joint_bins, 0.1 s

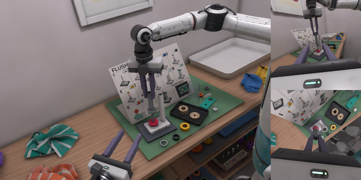R joints 102 7 -95 65 -77 92 134, 532 -18 216, 0 0 -100, -97 -23 0, 20. L joints 55 59 -79 75 -2 66 -116, 504 180 178, 15 -99 0, -99 -15 0, 60. Torso joints 355. Base. Camera 162 523 682, 53 -65 -55, -83 -54 -15

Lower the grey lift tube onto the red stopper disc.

123 128 125 130 125 123 129 33 128 128 128 127 128 129 128 119 128 128 128 128
